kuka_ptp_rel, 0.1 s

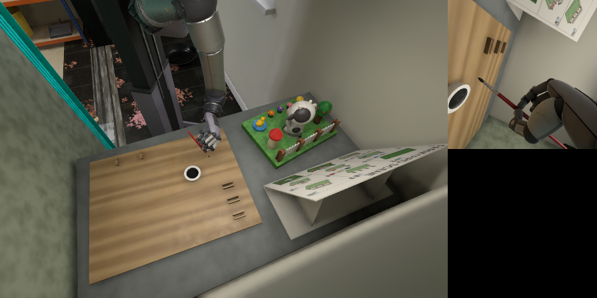R joints 127 36 -11 128 54 85 -67, 275 -456 140, -53 -69 -49, 75 -65 12, 0, tips 15 30 90, 16 44 92, 5 38 54, -8 36 48. Torso joints 827. Base. Camera 411 -794 702, -9 53 -84, 98 19 1

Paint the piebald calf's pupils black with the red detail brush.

PTP_REL {A1 1.54, A2 0.37, A3 2.51, A4 0.17, A5 2.05, A6 -0.38, A7 0.99}
